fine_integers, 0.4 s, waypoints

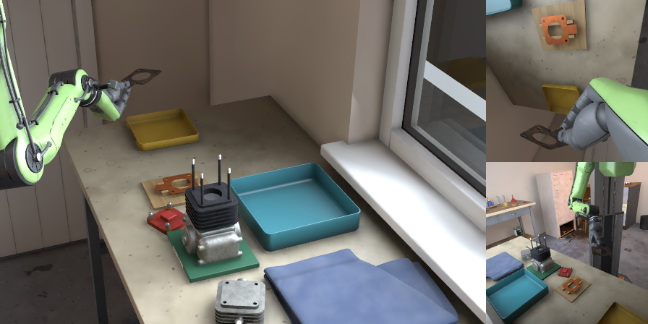R 464 -264 241, 100 -6 7, 7 -2 -100, 0, tips 15 41 124, 17 52 125, 6 46 62, -10 44 55. Base. Camera -1042 -980 1039, 82 24 -52, 28 -96 1
46376,-26367,24107,-11433,11941,-13007,0,1504,4081,12368,1658,5162,12541,628,4577,6197,-1023,4387,5480,0,0,0

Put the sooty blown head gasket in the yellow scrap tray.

51940,-26177,20634,-11770,12924,-12897,0,1869,5613,11761,1925,3576,11884,629,4576,6182,-1021,4391,5473,1,0,-16
